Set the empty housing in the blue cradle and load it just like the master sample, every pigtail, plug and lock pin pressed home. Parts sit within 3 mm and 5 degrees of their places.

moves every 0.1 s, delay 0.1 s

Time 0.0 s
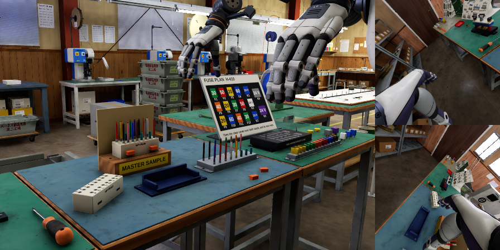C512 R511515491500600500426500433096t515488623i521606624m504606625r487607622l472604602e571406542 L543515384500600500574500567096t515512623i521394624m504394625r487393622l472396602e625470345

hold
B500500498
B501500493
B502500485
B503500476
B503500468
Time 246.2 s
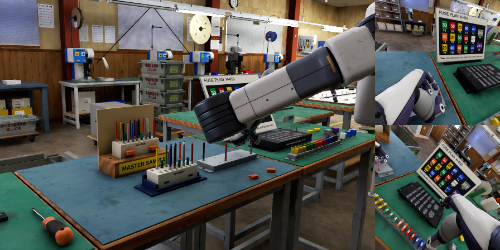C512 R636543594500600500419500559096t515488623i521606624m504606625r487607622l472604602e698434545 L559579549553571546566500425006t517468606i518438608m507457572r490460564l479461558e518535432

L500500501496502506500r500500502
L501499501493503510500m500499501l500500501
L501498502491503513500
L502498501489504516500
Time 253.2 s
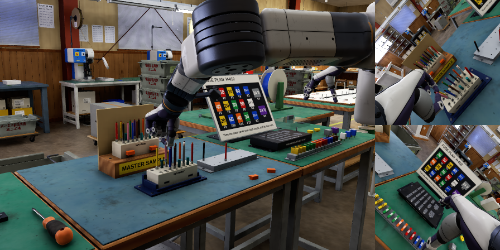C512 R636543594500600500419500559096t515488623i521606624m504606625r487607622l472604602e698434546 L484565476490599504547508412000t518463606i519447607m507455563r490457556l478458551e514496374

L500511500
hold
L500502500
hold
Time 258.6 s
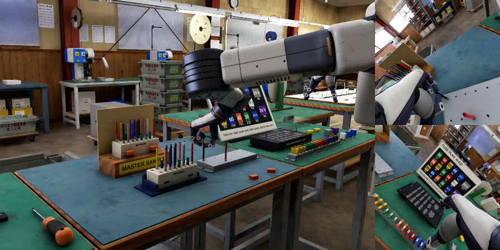C512 R636543594500600500419500559096t515488623i521606624m504606625r487607622l472604602e698434546 L513579525493600505583508445000t518464607i518442608m506457574r490460566l479461559e510512432

Li501505500
Lt500499500i500505500
Lt500500498i500502498
Lt501494495i501507495m500500497r500499498l500499498
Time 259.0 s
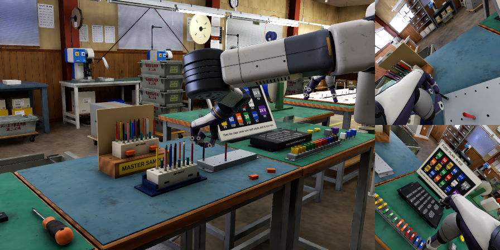C512 R636543594500600500419500559096t515488623i521606624m504606625r487607622l472604602e698434546 L513578525493600505583508445000t518464607i519446608m506457574r490460566l479461559e510512432

Lt502488492i503511492r500500497l501500497
Lt502487492i503512492m500500497l501500497
L500498500t502486492i503513492m500500497r500500497l501499497
L500490500m500500497r500500497l500500498
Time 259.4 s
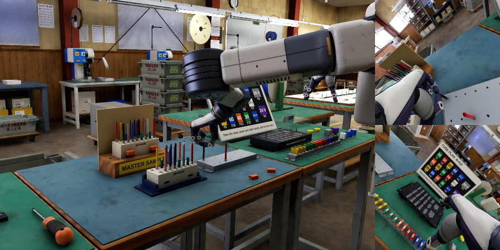C512 R636543594500600500419500559096t515488623i521606624m504606625r487607622l472604602e698434546 L513579525493600504583508445000t518463605i519447607m506457571r490460563l479461556e510512432

L500479500m500500497r500500497l500500498
L500465500m500500497r500500497l500500498
L500454500
L498445497m500500497r500499497l500499498
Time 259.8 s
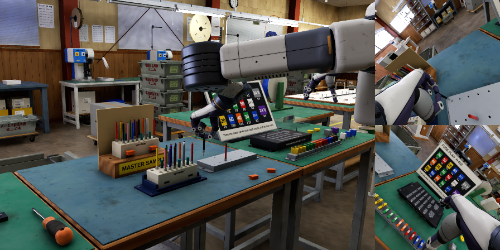C512 R636543594500600500419500559096t515488623i521606624m504606625r487607622l472604602e698434546 L513569525493600505583508445000t518463605i519447607m507456567r491460559l479461554e509509432

L494445491
L484458475
L476476460m500499498r499499499l500499499
L469490449
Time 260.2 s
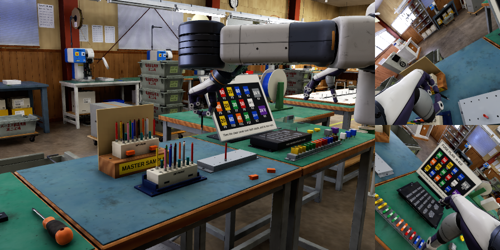C512 R636543594500600500419500559096t515488623i521606624m504606625r487607622l472604602e698434546 L508550516493600505583509445000t518463605i519447607m507456564r490459557l479460552e506497421

L467496447
L467498448m500499499r500499499l500499499
L468498449
L468498448
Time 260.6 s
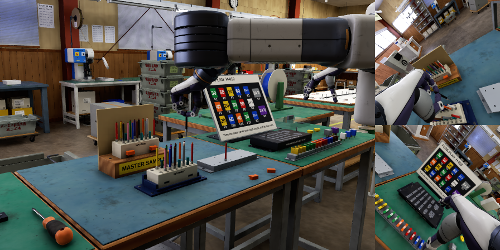C512 R635543594500600500419500559096t515488623i521606624m504606625r487607622l472604602e698434546 L497548498493600505583508445000t518463605i519447607m507455563r490458556l478458551e506496403

L467499447
L469505449
L472513455
L481528470
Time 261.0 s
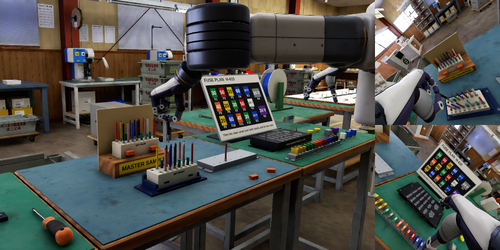C512 R636543594500600500419500559096t515488623i521606624m504606625r487607622l472604602e698434546 L483550476493600505583508445000t518463605i519447607m507455563r490458556l478458550e513496377

L491537486e504508492
L499535498
L500525500
L500513500
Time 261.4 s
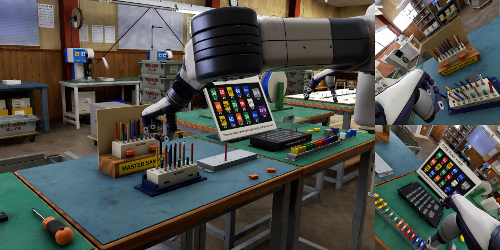C512 R636543594500600500419500559096t515488623i521606624m504606625r487607622l472604602e698435545 L481563472493600504583508445000t518463605i519447607m507455563r490458556l478458550e514500375

L500505500
hold
hold
hold
L500505500
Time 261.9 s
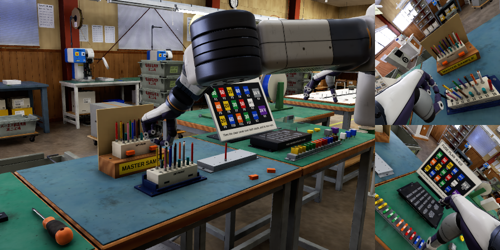C512 R636543594500600500419500559096t515488623i521606624m504606625r487607622l472604602e698435545 L481564472493600504583508445000t518463605i519447607m507455563r490458556l478458550e514500375

L500510500
L500513500
L500510500
L500506499
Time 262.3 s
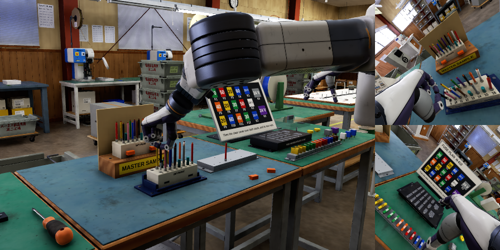C512 R636543594500600500419500559096t515488623i521606624m504606625r487607622l472604602e698435545 L481567472493600505583508445000t518463605i519447607m507455563r490458556l478458550e513502376

hold
hold
L500501500
hold
